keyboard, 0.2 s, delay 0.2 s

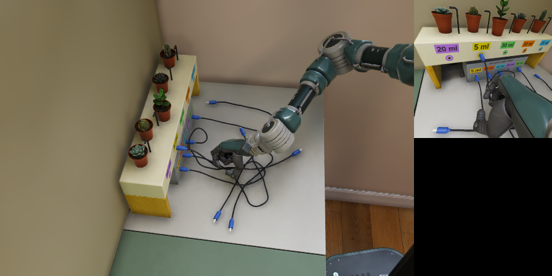R -11 1035 680, -34 88 -33, -68 1 73, 13, tips 17 27 106, 17 67 108, 7 43 74, -10 40 66, -21 39 59. Base. Camera 1134, -4 79 61, 100 5 0

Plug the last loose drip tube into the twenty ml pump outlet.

> d11 f19 s34 q11 x1
